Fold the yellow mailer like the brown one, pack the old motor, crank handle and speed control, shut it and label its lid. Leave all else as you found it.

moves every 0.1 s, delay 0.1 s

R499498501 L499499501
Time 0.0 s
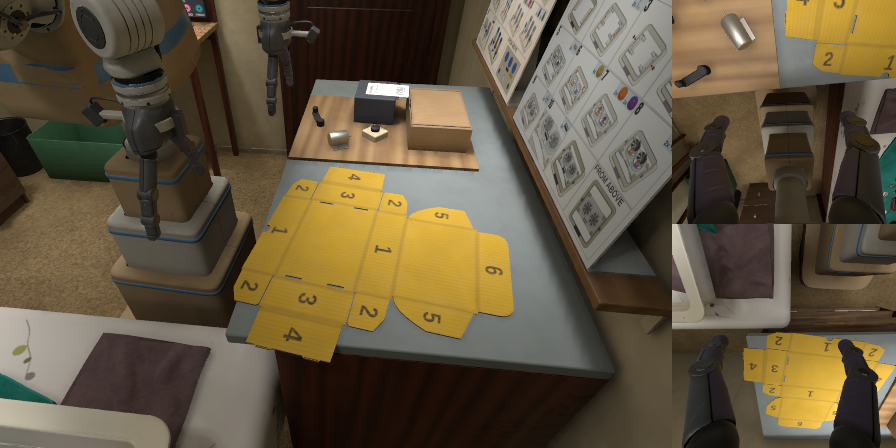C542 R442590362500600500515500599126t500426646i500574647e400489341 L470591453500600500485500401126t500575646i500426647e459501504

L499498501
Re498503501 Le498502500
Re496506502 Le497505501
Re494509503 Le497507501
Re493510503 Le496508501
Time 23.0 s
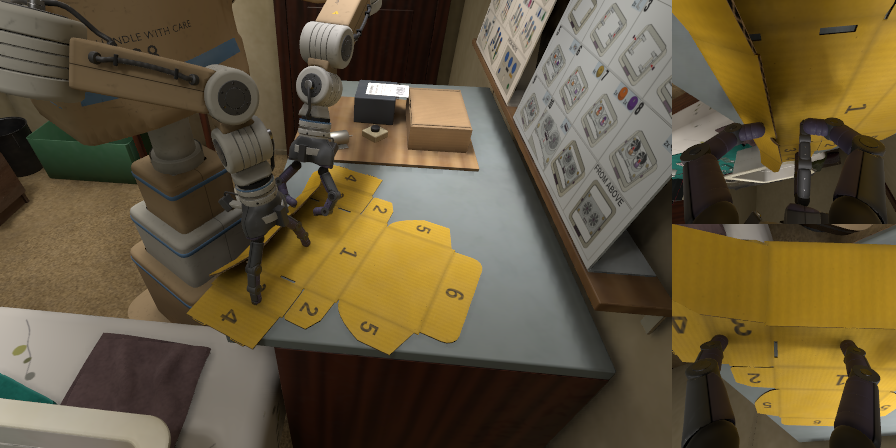C542 R476631364516598491549500587126t500425646i500576646e419538357 L484627396486589457588491453039t500528630i500473627e510544474

Ri500477507 Li500507506
Ri500476507 L505507500
Li500506506
Rt500508503 L503505501
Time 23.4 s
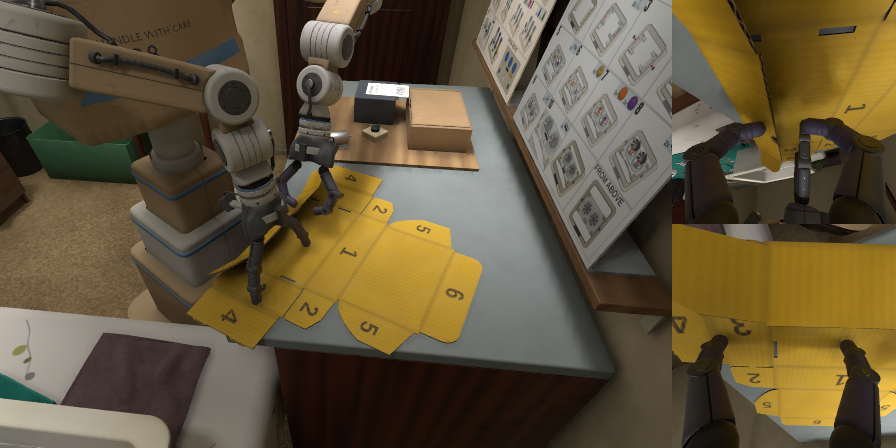C542 R476631364516598491549500587126t500425646i500575646e419538357 L484626396486589457588491453039t500528630i500473628e510544474

L494492507501495500500i500505506
Ri500475507 L485478514503489501500
L479472521506482505500i500502502
L480474525508476508500i500501500
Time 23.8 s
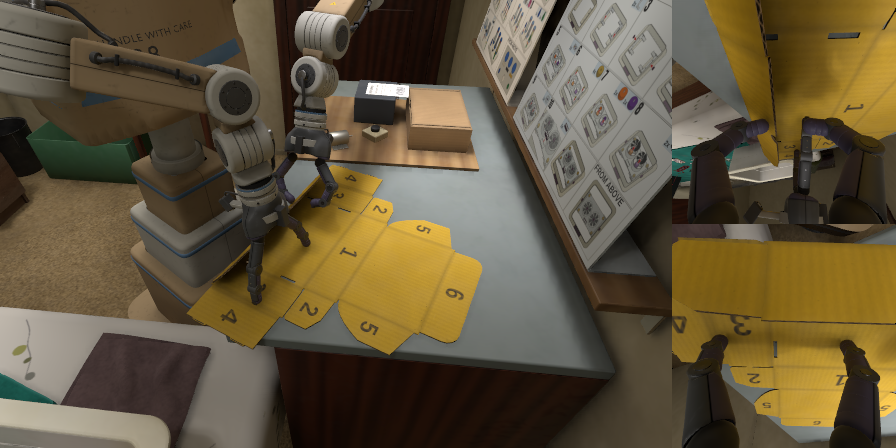C542 R476631364516598491548500587126t500425646i500575646e418538357 L481622399488590458591493460036t500528630i500476634e511541475

L486482523508473512500i500500499
Ri500474507e506505508 L493490517505473516500i500497497e507499513
L497494516503473518500i500496497
L498494517503473518500i500496497
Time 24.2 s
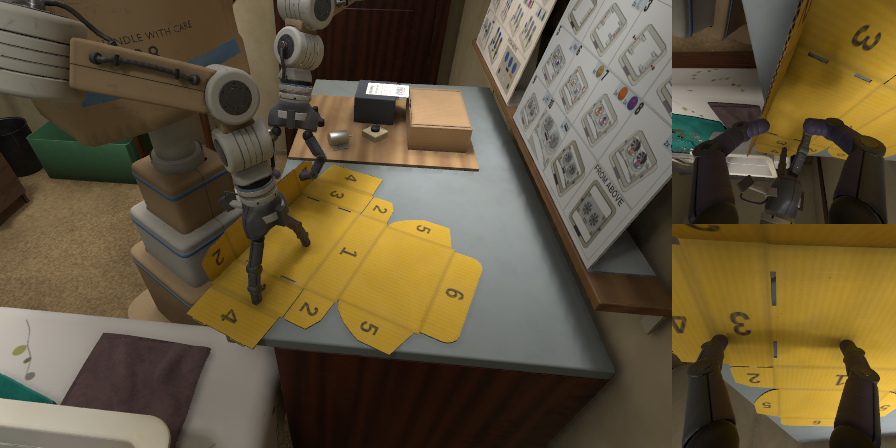C542 R476631364516598491548500588126t500425646i500575646e418538357 L476614407487592462599512496036t500528630i500476633e512538478

L499494516503474517500
Rt500508503i500474507 L499495516503474518500
L498495516503474518500
Rt500507503 L498495516503474517500
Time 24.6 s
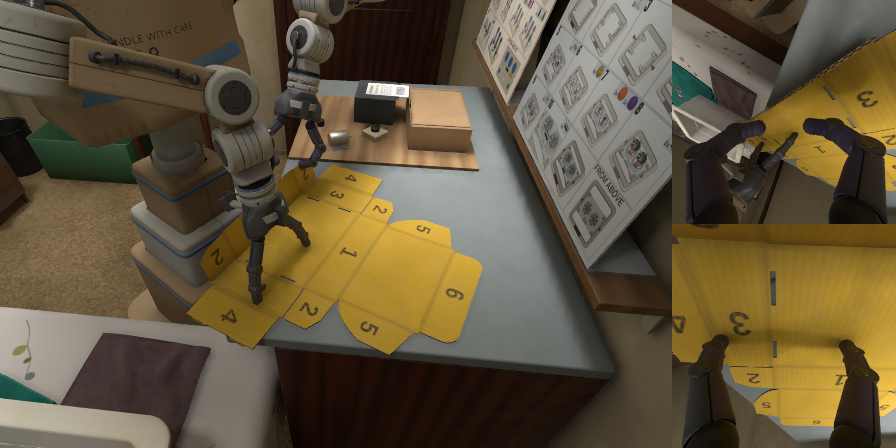C542 R476631364516598491548500588126t500426646i500575646e418538357 L475612415479589459586537535039t500528630i500473631e517542489

Ri500473507 L499495515503474517500
L499496516502473517500
L499495516502474517500
Ri500473507 L498495516503474518500
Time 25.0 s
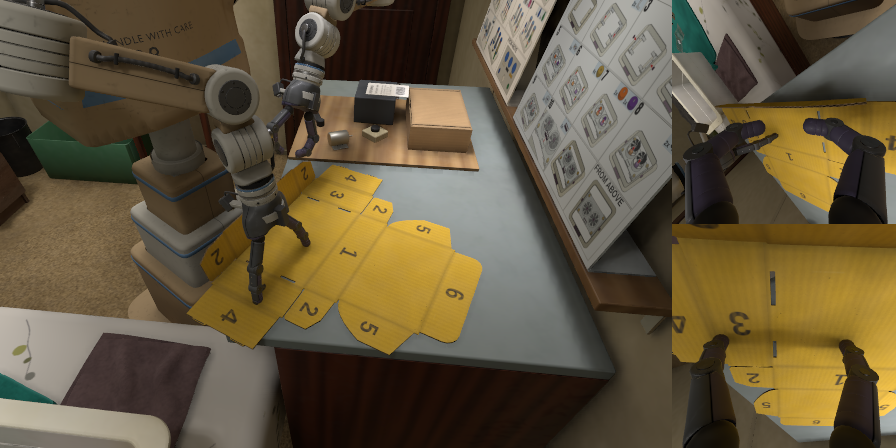C542 R476631364516598491548500588126t500426647i500574646e418538357 L475610421474584453554553565039t500528630i500472631e520547500

Rt500507502 L498495516503473518500e502506529
L498495515502475517500e500504527
L498497509501485510500
Rt500506502
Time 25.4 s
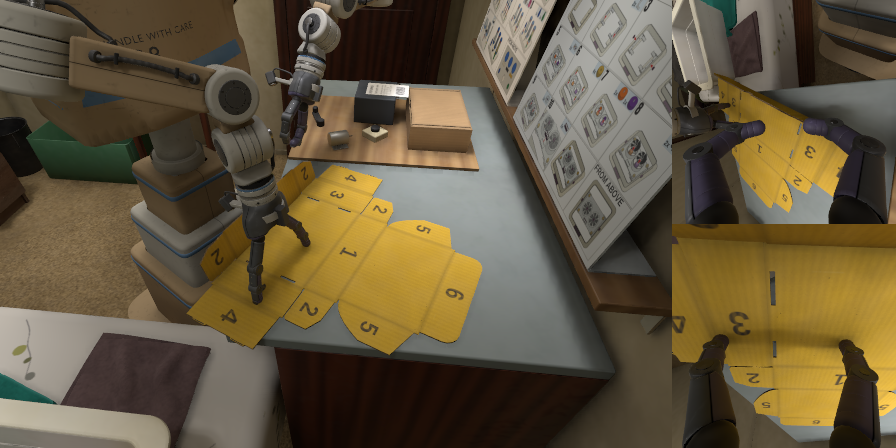C542 R476631364516598491548500588126t500426646i500574646e418538357 L475608428473579445510559580039t500528630i500472631e521549513

hold
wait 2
Ri500473507
L499499499
hold
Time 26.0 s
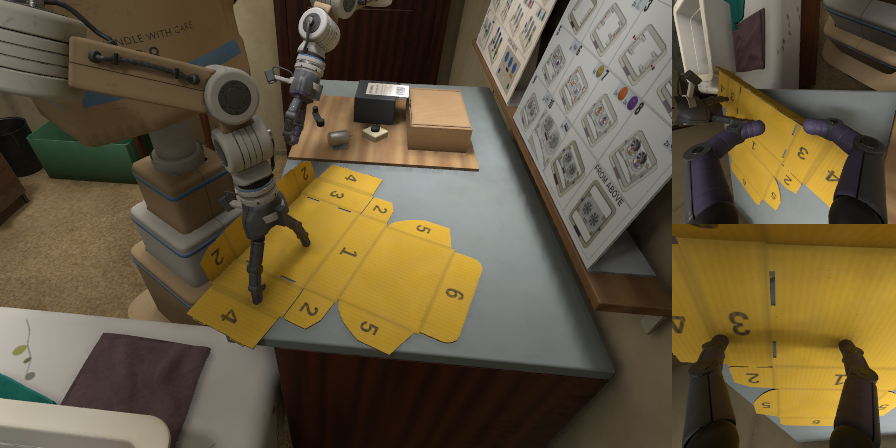C542 R476631364516598491548500588126t500426646i500574647e418538357 L475608429473578444504559580039t500528630i500472631e521550514

hold
Rt500506502
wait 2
L499522499
L501542499
L514533497500502499500
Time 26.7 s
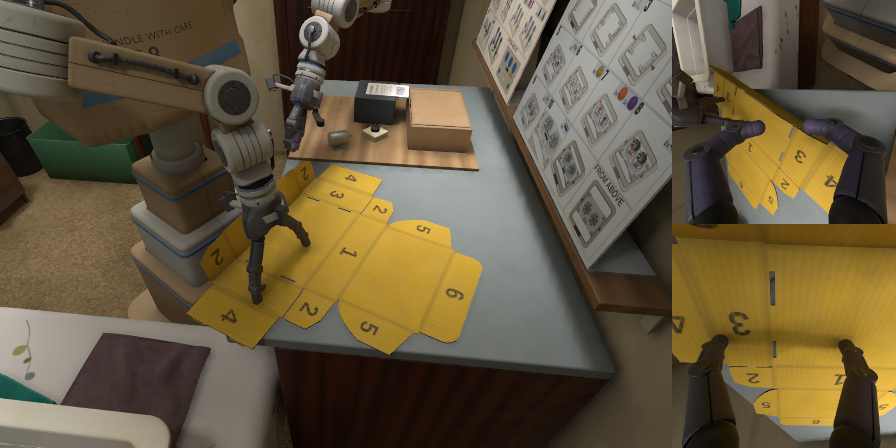C542 R476631364517598491548500588126t500426646i500574647e418538357 L475615428473578444505559581039t500528630i500472631e521553514

L528515493500504497500
Rt500505502 L529503484501503494500
L525500477503502492500
L514499476506502491500
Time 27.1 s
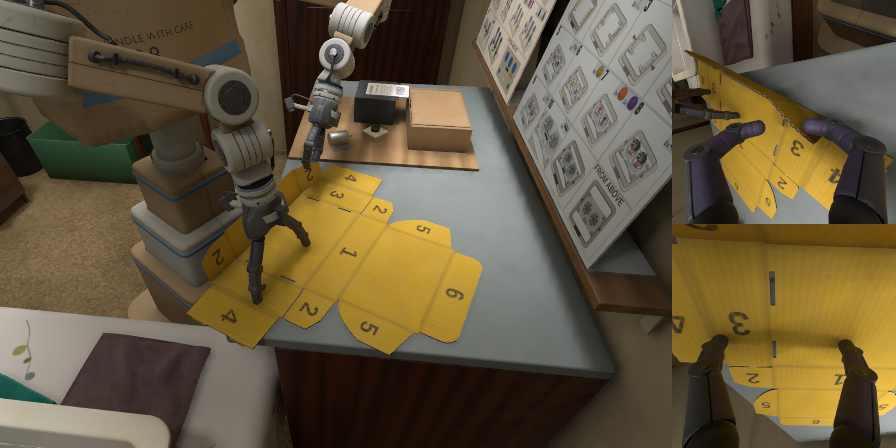C542 R476631364517598492548499588126t500425646i500574647e418538357 L486621424475580446512558581040t500529630i500472631e520557513

L505500479507502491500e498487460
L501501481508502492500e495487459
L500502481508501493500t500499500e492488459
L496502482508502494500
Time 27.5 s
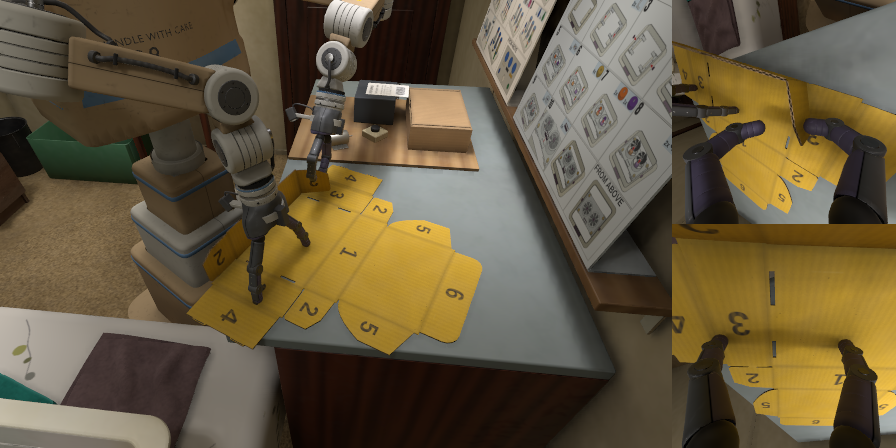C542 R476631364517598492548499588126t500425646i500574647e418538357 L489622415483588456521547586040t500529630i500472631e519552497

L493502484508503494500
Ri500474506 L492503485508503494500
L490503484508504494500
L483506483511506494500
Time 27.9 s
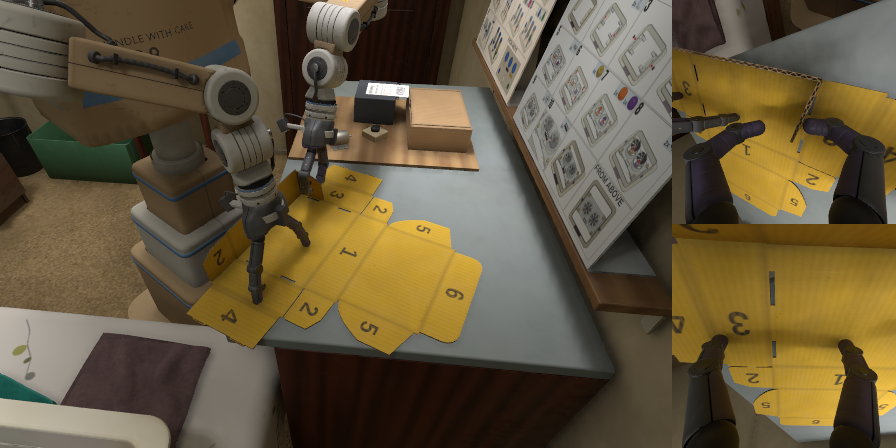C542 R476631364517598492548499588126t500425646i500574647e418538357 L487624408489594468528534590039t500529630i500472631e514548481

L475508483513508494500e464487449
Rt500505502 L472508488511509495500e465486456
L474506494508509496500
L477506499504509498500
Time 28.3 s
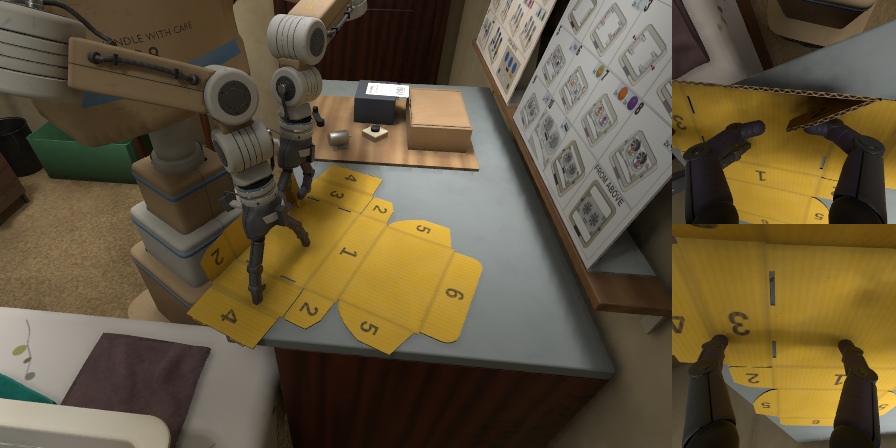C542 R476631364517598491548499588126t500425646i500574647e418538357 L477628403493599485541516590039t500528630i500472631e501543462

L482505502501508500500
Rt500504501 L489503503500505500500
hold
hold
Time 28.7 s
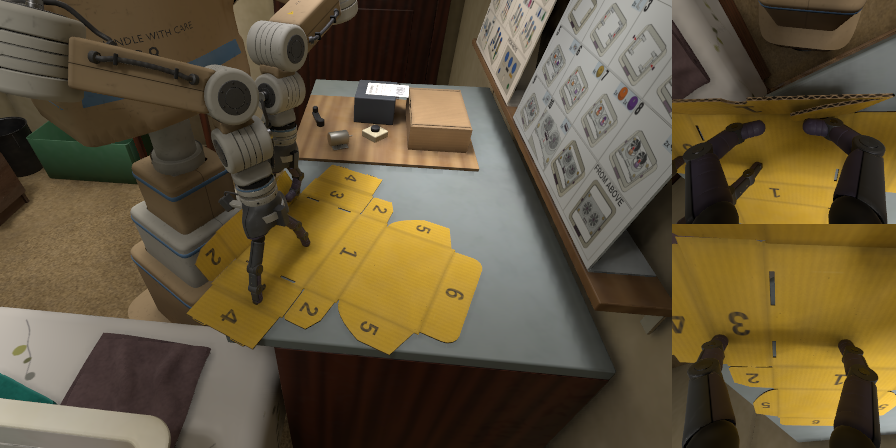C542 R476631364517598492548499588126t500425646i500574647e418538357 L471630403494599488550513586039t500528630i500472631e496543457

hold
Rt500504502
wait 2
L501498500
Ri500475506 L515488500500498498500
L530477500500497496500e505475506
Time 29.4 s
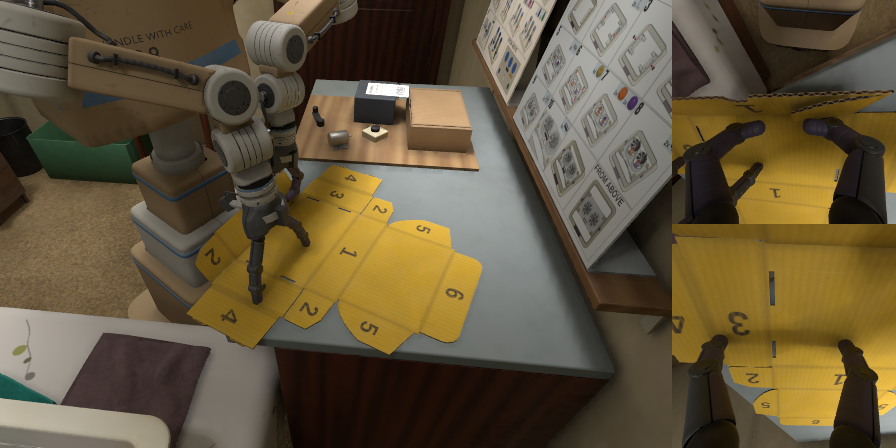C542 R476631364517598492548499588126t500425646i500574647e418538357 L471629403493599488550513586039t500528630i500472631e496543457

L534469505500497496500e508469511
L534467510499498495500e511467517
L535476513498499495500e512474519
L538489513498499495500
